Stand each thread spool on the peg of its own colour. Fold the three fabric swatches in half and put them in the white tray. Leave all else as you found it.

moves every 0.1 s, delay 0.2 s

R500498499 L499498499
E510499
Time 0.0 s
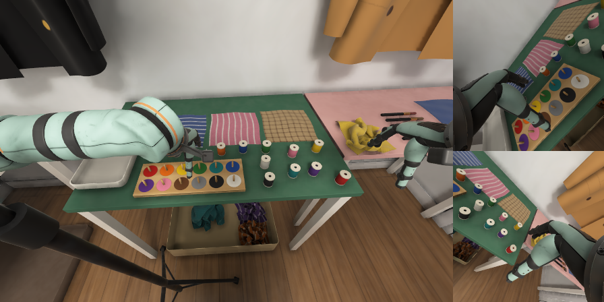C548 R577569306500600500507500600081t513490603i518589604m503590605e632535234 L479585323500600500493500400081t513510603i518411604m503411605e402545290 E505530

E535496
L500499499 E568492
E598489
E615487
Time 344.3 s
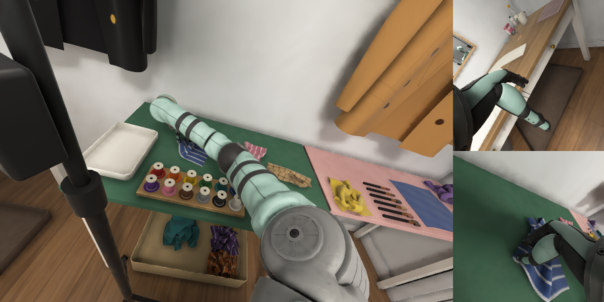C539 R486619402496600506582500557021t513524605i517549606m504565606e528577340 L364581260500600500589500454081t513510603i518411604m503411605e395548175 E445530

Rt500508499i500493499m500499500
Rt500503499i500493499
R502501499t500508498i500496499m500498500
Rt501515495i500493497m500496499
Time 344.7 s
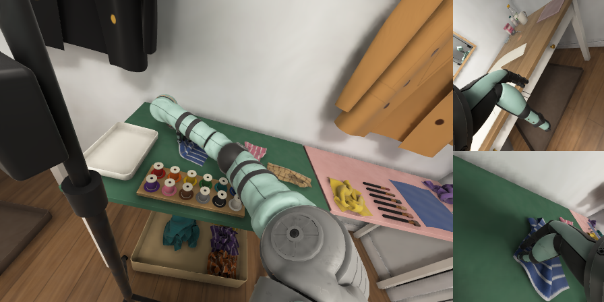C539 R485620402496600506582500557015t513526606i517543606m504565605e527578340 L364582259500600500589500455081t513510603i518411604m503411605e396549174 E445530

Rt502522492i499490495m500493498
Rt502523491i499489494m500493498
hold
hold
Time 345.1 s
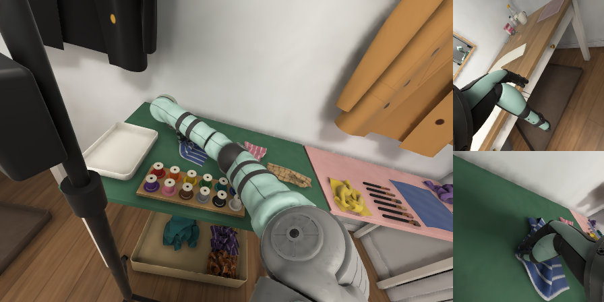C539 R486620402496600506582500557008t512530604i517542605m504559604e528577340 L364581260500600500589500454081t513510603i518411604m503411605e395548175 E445530

R502501499
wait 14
R502499499
R502500499
R502499498
R502497497
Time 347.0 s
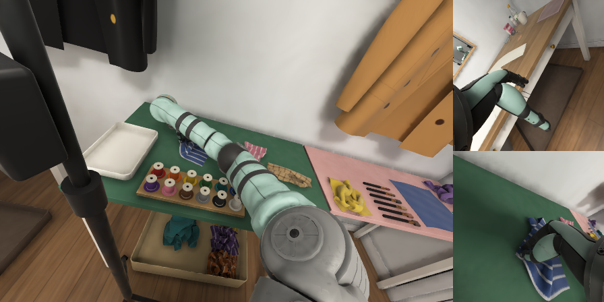C539 R486620402496600506582500557006t510531604i514543605m504557603e528577340 L365581260500600500589500454081t513510603i518411604m503411605e395548175 E445530

R502496498i502486494
R501494498
R501492496502499502500
R502492495503496503500t504517493
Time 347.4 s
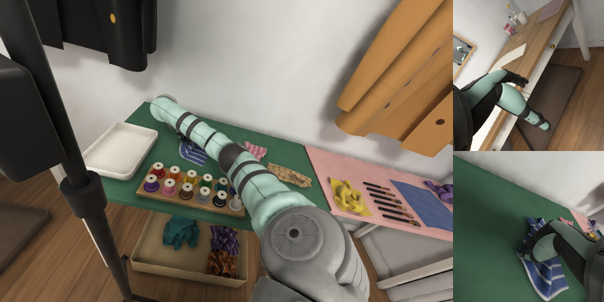C539 R486619402496600506582500557005t511533604i516543605m504557603e528577340 L365581260500600500589500454081t513510603i518411604m503411605e395548175 E445530

R503492495503494504500
R502490495504494505500
R502490494505493506500m500499500
R503489494505492507500
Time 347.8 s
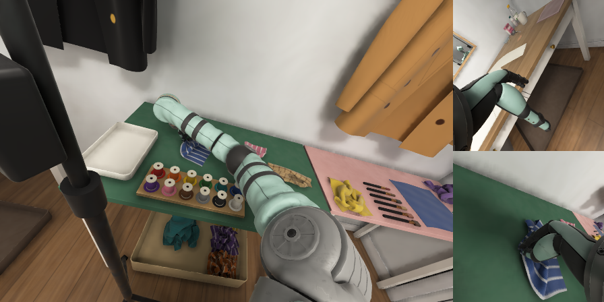C539 R486616401490599510579501562000t509538602i519542605m504557603e534578340 L365581260500600500589500454081t513510603i518411604m503411605e395548175 E445530

R504489494505492507500
R504489493505492507500
R504490493506491508500i498488495
R504490492506491508500
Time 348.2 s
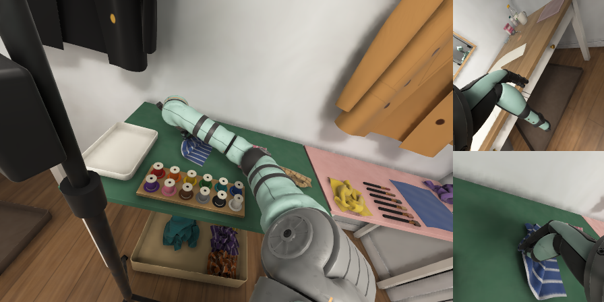C539 R487612399479596516570504571000t508540601i518541605m504557603e545578341 L365581260500600500589500454081t513510603i518411604m503411605e395548175 E445530

R505490492505492507500
R506491492505492507500i500487494m500499500
R506492492506492507500
R507493492506492507500
